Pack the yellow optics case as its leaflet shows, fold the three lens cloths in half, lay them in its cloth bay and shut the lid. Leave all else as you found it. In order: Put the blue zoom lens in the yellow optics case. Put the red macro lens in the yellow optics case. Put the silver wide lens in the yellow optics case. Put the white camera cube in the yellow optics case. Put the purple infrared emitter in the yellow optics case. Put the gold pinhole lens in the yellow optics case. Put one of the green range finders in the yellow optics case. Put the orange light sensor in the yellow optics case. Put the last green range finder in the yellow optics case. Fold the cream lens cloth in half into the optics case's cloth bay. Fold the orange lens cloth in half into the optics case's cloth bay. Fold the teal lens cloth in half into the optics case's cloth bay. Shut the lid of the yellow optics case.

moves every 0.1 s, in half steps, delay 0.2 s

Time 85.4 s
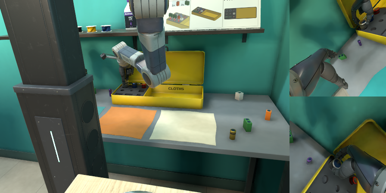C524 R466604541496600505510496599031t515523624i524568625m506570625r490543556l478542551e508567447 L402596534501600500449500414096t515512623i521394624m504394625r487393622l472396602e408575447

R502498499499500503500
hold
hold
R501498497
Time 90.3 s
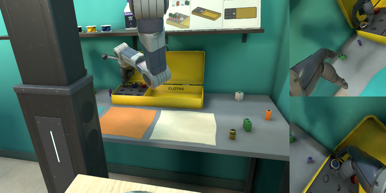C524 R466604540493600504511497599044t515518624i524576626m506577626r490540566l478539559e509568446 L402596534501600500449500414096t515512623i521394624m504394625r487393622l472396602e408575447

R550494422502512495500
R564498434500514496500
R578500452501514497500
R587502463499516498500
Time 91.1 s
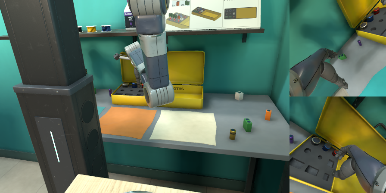C524 R493601517499600507529494595045t515517624i524577626m506576625r490540566l478539559e509576417 L402596534501600500449500414096t515512623i521394624m504394625r487393622l472396602e408575447

R591502465499516498500
R592500467502516499500m500501500
R592500467502516499500
R592500467499516498500
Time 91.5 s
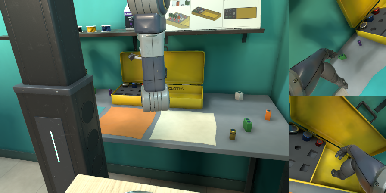C524 R513601510500600506541494591045t515517624i524577626m506576625r490540566l478539559e505576408 L402596534501600500449500414096t515512623i521394624m504394625r487393622l472396602e408575447

R592500467499516498500
R589502466499518498500
R590500468499518498500
R592500467499516498500
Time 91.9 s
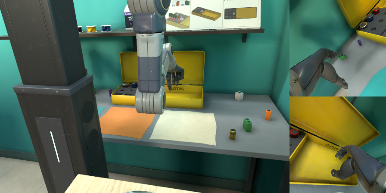C524 R534601503502600506551494585045t515517624i524577626m506577625r490540566l478539559e502575404 L402596534501600500449500414096t515512623i521394624m504394625r487393622l472396602e408575447

R592500467500516500500
R592500467502516499500
R590500468501516497500
R589500466499516498500
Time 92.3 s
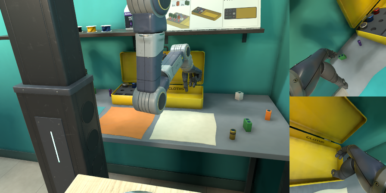C524 R554601495503600506562494578045t515517624i524577626m506577625r490540566l478539559e502576406 L402596534501600500449500414096t515512623i521394624m504394625r487393622l472396602e408575447

R591500470499516498500
R590502477500518500500
R593504494500520500500
R593508510499522498500
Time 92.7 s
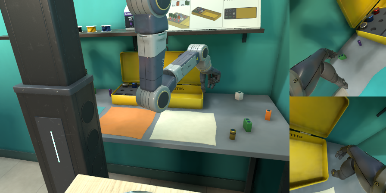C524 R574602489504600505571493570045t515517624i524577626m506577625r490540566l478539559e505576412 L402596534501600500449500414096t515512623i521394624m504394625r487393622l472396602e408575447

R592510517499524498500
R591508520500526500500e562484545
R587508529500522500500
R581510537499518498500
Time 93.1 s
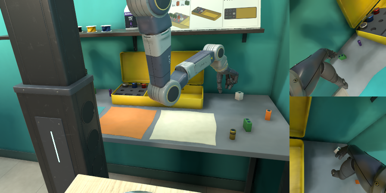C524 R595604490505600504582494557045t515517624i524577626m506577625r490540566l478539559e516574422 L402596534500600500449500414096t515512623i521394624m504394625r487393622l472396602e408575447

R562508545501514497500
R544506546502510499500
R529504536502506499500
R518502524501504497500
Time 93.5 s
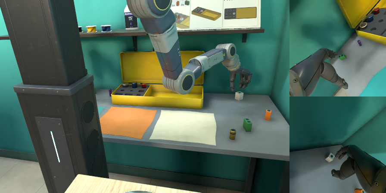C524 R613606497505600503589495545045t515517624i524577626m506577625r490540566l478539559e529568433 L402596534500600500449500414096t515512623i521394624m504394625r487393622l472396602e408575447

R507500512
hold
hold
hold
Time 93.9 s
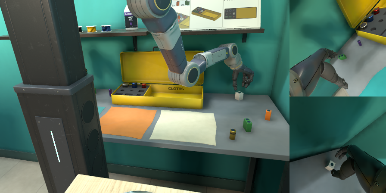C524 R618607503505600503591494542045t515517624i524577626m506577625r490540566l478539559e534565438 L402596534500600500449500414096t515512623i521394624m504394625r487393622l472396602e408575447

R499498498
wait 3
R497504499500502500500
R498510501m500499500
R501518502500504500500
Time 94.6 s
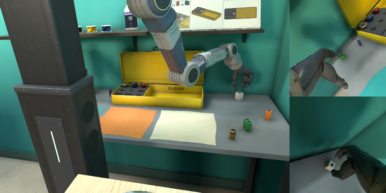C524 R618607504505600503591494541045t515517624i524577626m506577625r490540566l478539559e534565438 L402596534500600500449500414096t515512623i521394624m504394625r487393622l472396602e408575447

R502524503500506500500t500501500i500499500m501500500
R500528500m500499500
R499526498m500499500
R498522497
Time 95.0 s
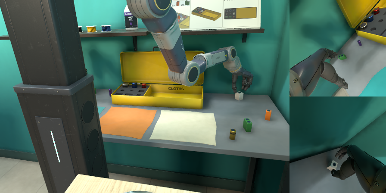C524 R618612504505600502592494539044t515517624i524576626m506577625r490540566l478539559e534564439 L402596534500600500449500414096t515512623i521394624m504394625r487393622l472396602e408575447

R499514498
hold
hold
hold
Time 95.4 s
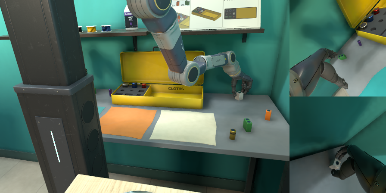C524 R618617504505600502592494539043t515518624i524576626m506576625r490540566l478539559e534564439 L402596534500600500449500414096t515512623i521394624m504394625r487393622l472396602e408575447

hold
Ri500499500
Rt501505500i499497500m500498500r500500499
Rt500502500i500498500r499500500
Rt501506499i500497499m500497499r500500499
Rt500503500i500496500m500497500r500500501
Rt500504500i500495500m500496500
hold
Rt500503500i500495500m500496500
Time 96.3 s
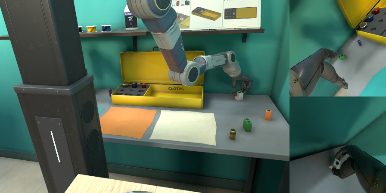C524 R618617504505600502592494539033t515523624i524571625m506572625r490540566l478539559e534564439 L402596534500600500449500414096t515512623i521394624m504394625r487393622l472396602e408575447

Rt500503500i500495500m500496500
Rt500504500i500495500m500496500
Rt500499500i500501500m500496501
Rt500501499i500498499m500501500r500500499
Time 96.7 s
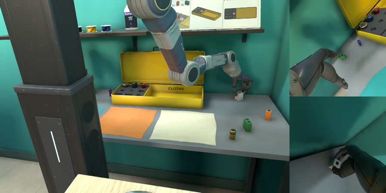C524 R618617504505600502592494539026t515526624i524566626m506567625r490540567l478539559e534564439 L402596534500600500449500414096t515512623i521394624m504394625r487393622l472396602e408575447

Rt500509498i499494499m500498499r500500498
Rt501518496i499491498m500494497r500500497l501501498
Rt502521494i498490497m500491496r500500497l501501497
Ri498490497r500500497
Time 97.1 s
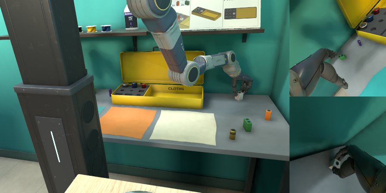C524 R618617504505600502592494539025t515526624i524565626m506566625r490540565l478539559e534564439 L402596534500600500449500414096t515512623i521394624m504394625r487393622l472396602e408575447

Ri498489497m499491497r500500497l501500498
Rr500500497l500500498
Rr500500497l500500498
hold
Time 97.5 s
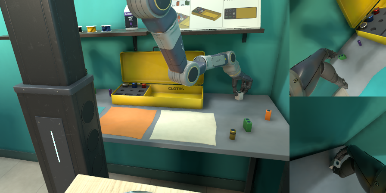C524 R618617504505600502592494539023t515528624i523565626m506566625r490540561l479540556e534564439 L402596534500600500449500414096t515512623i521394624m504394625r487393622l472396602e408575447

Rm500491497r500501497l500501498
hold
hold
R499488498r500501498l500501498
R498474497
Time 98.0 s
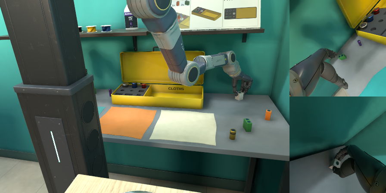C524 R618617504505600502592494539023t515528624i523565626m506566625r490541558l478541553e534564439 L402596534500600500449500414096t515512623i521394624m504394625r487393622l472396602e408575447

R495456491
R488446484500498500500i499488496r499501499
R471450468500492500500
R454460450499486498500
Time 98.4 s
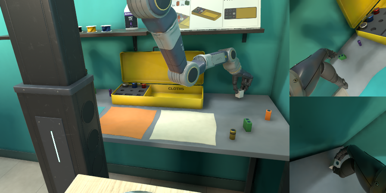C524 R618611503505600502592494539023t515528624i523565626m506566625r490542556l478541551e534565438 L402596534500600500449500414096t515512623i521394624m504394625r487393622l472396602e408575447

R440470437501480497500
R434476436502478499500
R428482449500478500500
R420488467500478500500
